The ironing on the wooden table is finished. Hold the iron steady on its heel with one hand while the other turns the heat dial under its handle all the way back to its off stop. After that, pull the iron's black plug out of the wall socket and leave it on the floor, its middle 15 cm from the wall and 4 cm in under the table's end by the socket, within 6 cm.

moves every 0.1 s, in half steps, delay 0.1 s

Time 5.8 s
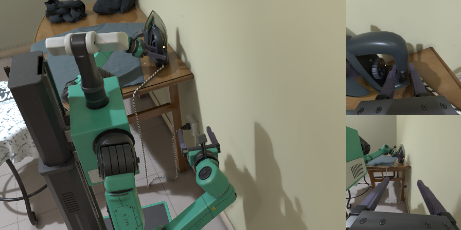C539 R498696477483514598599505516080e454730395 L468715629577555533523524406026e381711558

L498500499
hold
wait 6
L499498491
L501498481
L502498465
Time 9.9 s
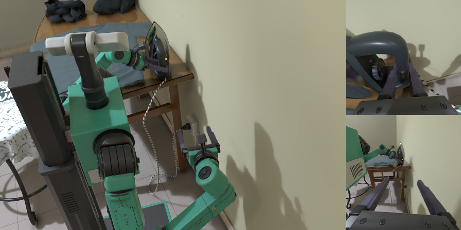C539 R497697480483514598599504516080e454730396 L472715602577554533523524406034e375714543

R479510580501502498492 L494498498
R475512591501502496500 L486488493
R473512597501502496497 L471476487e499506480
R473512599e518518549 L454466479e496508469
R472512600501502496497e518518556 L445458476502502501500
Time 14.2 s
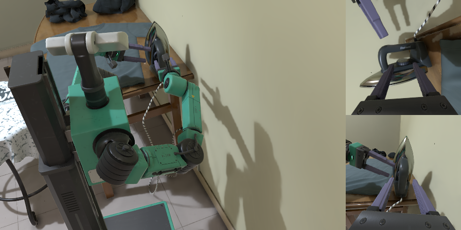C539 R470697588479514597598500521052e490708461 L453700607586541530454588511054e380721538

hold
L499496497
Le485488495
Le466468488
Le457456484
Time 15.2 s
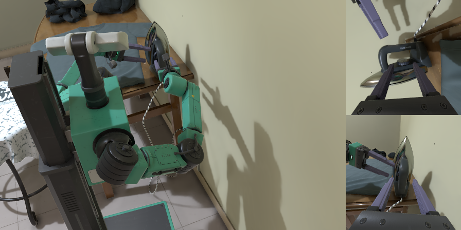C539 R470697588479514597598499521052e490708461 L453700607586541530454588511054e366704533

R499498497
hold
hold
Re507492498
R499498497e523470496
Re534450493
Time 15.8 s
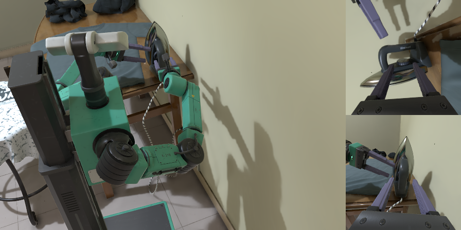C539 R470697588479514597598500521052e492705460 L453700607586541530454588511054e366704533

Re532444495 L501498498502500501500
Re525448496
Re516460497
Re510468502
Re507478498
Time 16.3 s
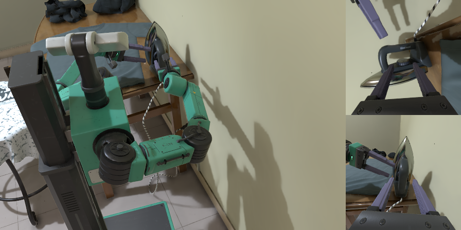C539 R470697588479514597598500521052e498692459 L453700607586541530454588512054e366704533

Re503490499
Re503490499
hold
R499500504 L501500498501500498500
R496500511 L507504498502500494500
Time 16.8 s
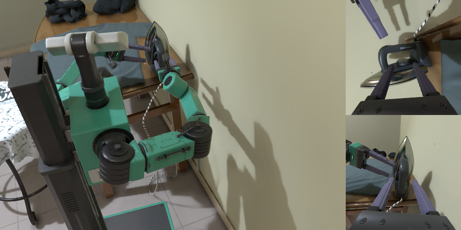C539 R470697588479514597598499521052e499690460 L453700607586541530454588512054e366704533

R493502525e481512523 L516508502503500491500e520532503
R488504538e470516536 L526512505502502488500e531552507
R489504543502500501500e467516539 L531516509502502488500e539554510
R491504537 L533514510503502491500e540548513
R496502524 L530510507503502492500e538542514
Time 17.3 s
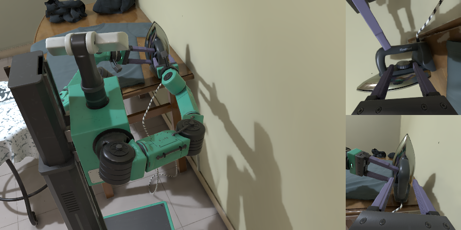C539 R468698597478513597598500522052e491694468 L460704609590532530463592515054e374716534

R497498509 L528508506503502492500e533532514
R499498502501500498491 L523506506502502494500e522518510
L516502504e512508509
R499498497500500500500 L508500501501500498500e507504505
hold
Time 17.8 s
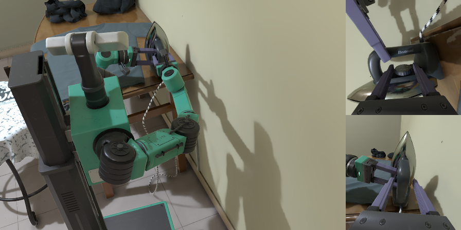C539 R468698600478513597598499522043e490694470 L466706611592527529467593517054e380721537

R499498497500500500491
hold
R499498497500500500491
hold
hold
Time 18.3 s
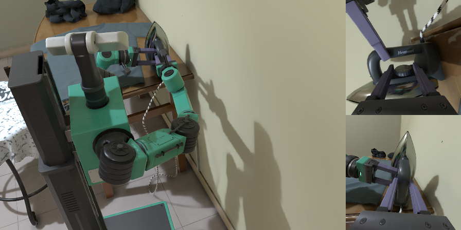C539 R468698600478514597598499522031e490694470 L466706611592527529468593517054e380721537

L497500501498496506497
R499498497500500500491 L497502503496494511500
L497502501495496513500
L498502499496496511500
L504506501497496508500
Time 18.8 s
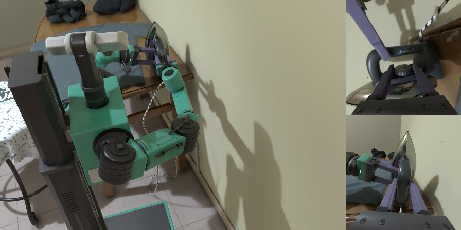C539 R468698600478514597597499522031e489694470 L466706611589534531460591513052e376717540

L511508504
L517510506499500502500
L520512509
L522514510
L522514510
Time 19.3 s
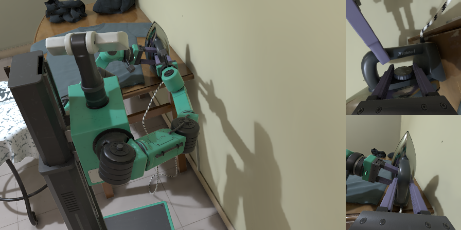C539 R468698600478514597598499522031e489694470 L471708613588536532458590512052e378717543

L518512509
L512508507
L509502503
L508496503
L498494499
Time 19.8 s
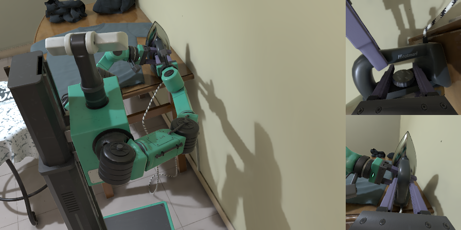C539 R468698600479513597598500521031e490694470 L475709614587537532458590512051e379716546

L488490493499500502500
L478488490499500504500
L474488489500498506500
L473486488499498508500
L474486489498498512500e490488503
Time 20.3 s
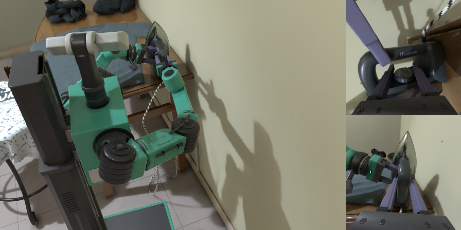C539 R468698600478513597597500522031e490694470 L470707613585541533454588511051e376714545

L480486491498496512500e497494508
L484490492498496510500e500496506
L489494494e501500503
L493498495
hold
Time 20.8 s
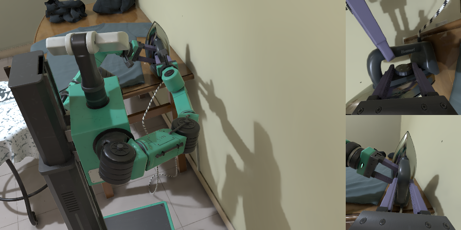C539 R468698600478513597597500522031e490694470 L466706611581548534447584508051e375713546

L498500499
hold
hold
hold
L496500499499502502500
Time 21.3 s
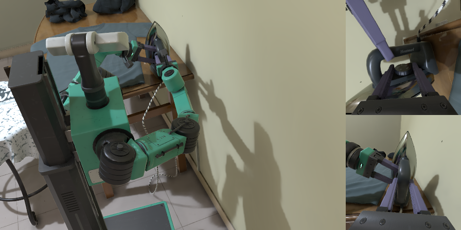C539 R468698600478514597598500522031e490694470 L466706611581548534447584508051e375714545

L496502499499504502500
L499506502500504500500
L506508502
L511512504
L513514505
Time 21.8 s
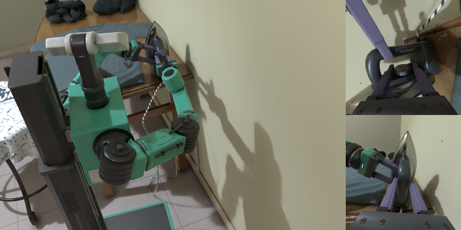C539 R468698600478514597597500522031e490694470 L467707612582548531447584510052e376714547

L513512505
L512512507
L512514507
L512514507
L509508503
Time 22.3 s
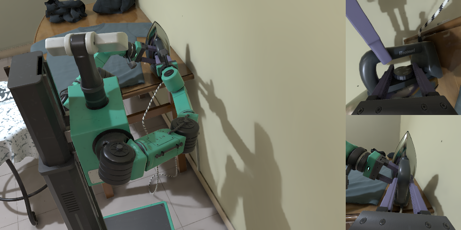C539 R468698600479514597598500522031e489694470 L470708613582547532448585510052e377714549

L506504500
L504502499
hold
hold
hold
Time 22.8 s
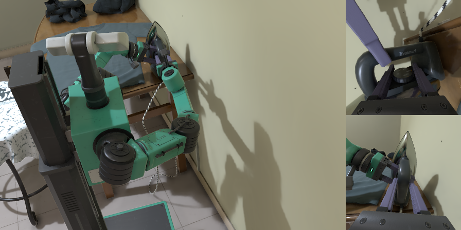C539 R468698600478514597598500522031e490694470 L472709614582548531447584509051e378713550

hold
R499498497500500500523 L499498497500500500505
hold
hold
hold
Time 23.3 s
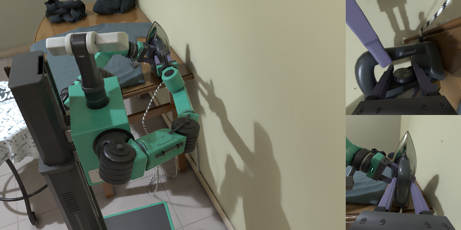C539 R468698600478514597598500522054e490694470 L472709613582548531447584509054e378713550

R499498497
hold
R498498493 L494496498
R501500479501502498500 L484488492
R504502461 L469478485
R509504433503502499500 L451464478
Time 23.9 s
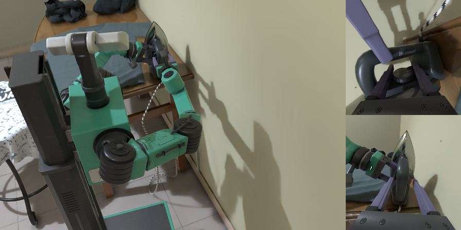C539 R469699596479514597598499521054e494693466 L468708612582549531447584509055e376714547

R513506413 L438454471500498500500
R515508401504500499500 L438454471498496499500
R514510397 L449462475494492498500e494504476
R517512395504500499500 L468476482489486496497e507514486
R517514395 L488486487483480494500e506510489
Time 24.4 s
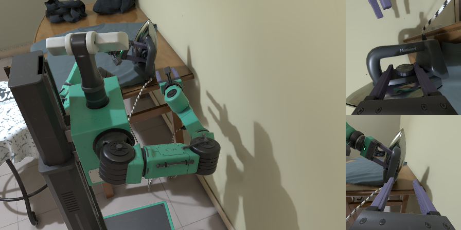C539 R473702570481511598598498520054e504696441 L455700606580550534447585500057e374714540

R516514397502500501500 L497494490479474492500e497500490
R516514397501500503500 L501496492479472492500e494496494
R516516397501502504500 L502498490479472494500
R517518395499502504500 L502498490477472494500
R517518395499502504500 L501498492477474492500e508508507
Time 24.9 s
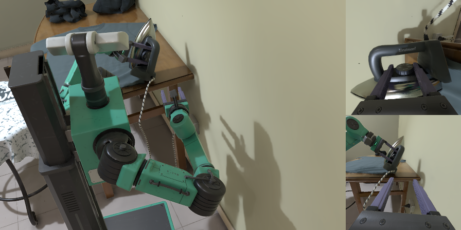C539 R479707542483510598598500517054e501703411 L455700604573553543456585469055e373713538

R518518398501504504500 L500500489477474492500e516514510
R520520399501504504500 L502502490477472494500e507502511
R517520400499502504500 L501504492475474493500
R516520404499502504500e414490413 L500504494474476490500
R515518412499504502500 L501504492472478490500
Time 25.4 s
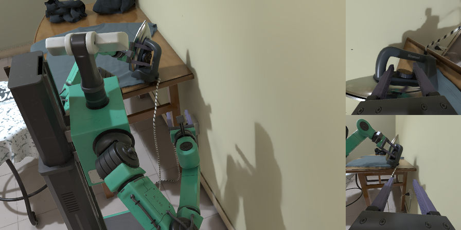C539 R485712512486511598599505513054e479707384 L456701602565559548476576439053e374714541

R510512431501502503500 L504500489473482488500
R506508455 L504496489473484488500
R504506476 L504496489471484487500
R503502492500502500500 L504498489471482485497
L502500490473482486500
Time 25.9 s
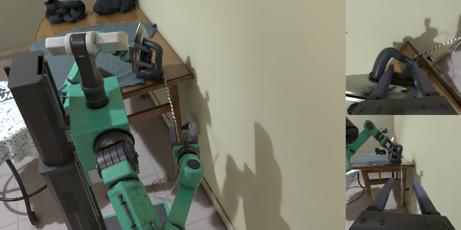C539 R486714503487510599599506512054e470702376 L457702600565563542494559420053e375712545

L502500490473482488500
L502500490471482487500
L504502489471484487500
L504502489473484488500
L503500491474484489500
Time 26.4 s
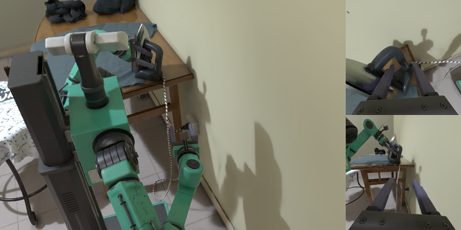C539 R486714503487511599599506512054e470703376 L458702597566566535515535407050e376712547

L503498492480488491497
L502500494488492493497
L501500496494496498497
hold
L498498499
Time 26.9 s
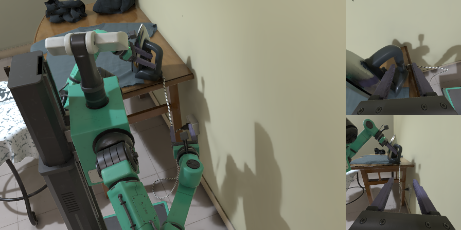C539 R486714503487511599599506512054e470703376 L459702596567566533523524405047e376712548

hold
hold
hold
hold
hold
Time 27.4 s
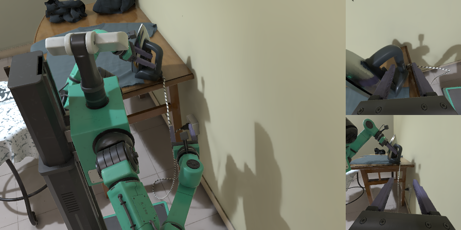C539 R486714503487511599599506512054e470703376 L459702596567566533522524405047e376713548

hold
hold
hold
L500500500500496500500
L502502501499488502500
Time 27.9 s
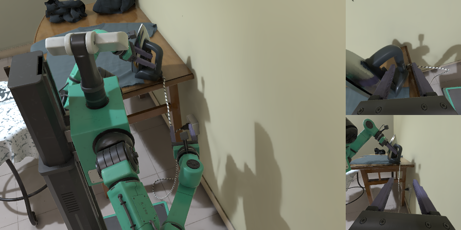C539 R486714503487511599599506512054e470703376 L459702596567566533524524406047e376713548

L505506504498480506500
L507510505495474509500
L507512505494470511500e506480536
L506514506497466509500e517488540
L510518512499466504500e516492531
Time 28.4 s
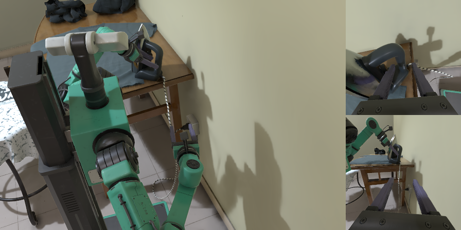C539 R486714503487511599599506512054e470703376 L461706597551573546545523414047e377708555

L513524517502468501500
L514528520503470499500
L513526522503474497500
L510522521503482497500
L505516515503488497493
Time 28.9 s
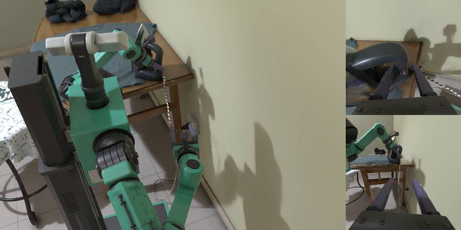C539 R486714503487511599599506512054e470703376 L464713603538571559566524429047e379706560

L504508508503494499500
L501502503
L500500500500498500500
L498498499500498500493
hold
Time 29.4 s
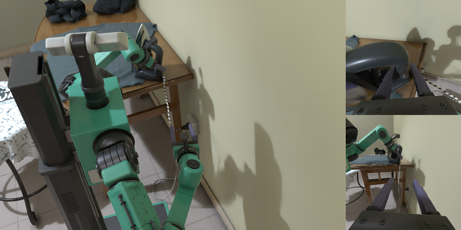C539 R486714503487511599599506512054e470703376 L465714605536570561569524431033e380705561

L498498499500502500493
hold
L501500498500500500493
hold
hold
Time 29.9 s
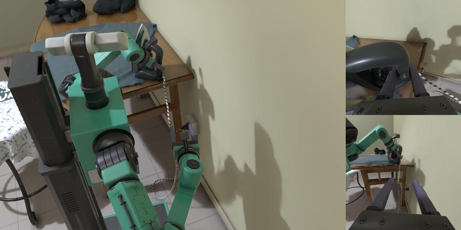C539 R486714503487511599599506512054e470703376 L465714605537570561568524431030e380705561

L498500499500500500504
L500500500500500500490
L501498504500504500500
L502498513500510500500
L504500523500518500500
L504500531500524500500
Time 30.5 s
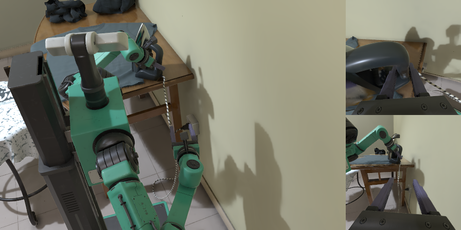C539 R486714503487510599599506512054e470703376 L465714607540570559564525427030e379706559

L502500535498526499500e502514490
L503498537498526499500e510520497
L503500537500528500500e512514502
L503500537500528500500
L502498535498526499500
